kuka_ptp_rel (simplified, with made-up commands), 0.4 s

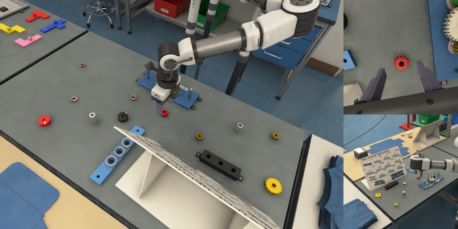R joints -59 98 107 115 90 71 35, 680 29 51, 0 -1 -100, -100 0 0, 58. Torso joints 671. Base. Camera 1132 273 662, -56 -26 -79, -52 85 9

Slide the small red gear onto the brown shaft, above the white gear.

PTP_REL {A1 0.40, A2 -0.55, A3 0.70, A4 -0.63, A5 0.59, A6 -0.40, A7 0.09}
